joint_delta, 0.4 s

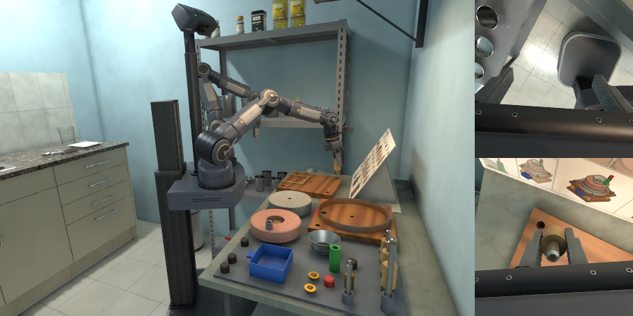R joints -46 78 -50 52 29 58 14, 637 67 115, 25 0 -97, 1 -100 0, 29. L joints -12 -16 -27 129 -30 63 4, 252 336 213, 0 0 -100, 7 -100 0, 110. Torso joints 547. Base. Camera 180 -1244 503, -2 97 -25, 100 1 -5

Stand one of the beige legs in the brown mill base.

R517549509419496519528471 B500500500
